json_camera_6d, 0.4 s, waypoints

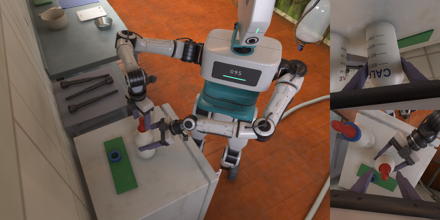R -101 51 1050, 1 64 77, 65 58 -49, 72. L -111 144 1162, -86 35 37, 3 77 -64, 91. Base. Camera 1942, -1 -64 -77
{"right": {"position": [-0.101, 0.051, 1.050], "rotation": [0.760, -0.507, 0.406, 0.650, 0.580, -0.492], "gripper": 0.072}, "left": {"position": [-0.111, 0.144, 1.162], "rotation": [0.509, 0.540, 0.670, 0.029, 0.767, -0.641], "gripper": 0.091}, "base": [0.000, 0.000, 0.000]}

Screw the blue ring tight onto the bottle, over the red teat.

{"right": {"position": [-0.116, 0.043, 1.032], "rotation": [0.763, -0.506, 0.403, 0.646, 0.581, -0.495], "gripper": 0.072}, "left": {"position": [-0.110, 0.144, 1.161], "rotation": [0.510, 0.540, 0.670, 0.030, 0.767, -0.641], "gripper": 0.082}, "base": [0.001, 0.000, 0.000]}
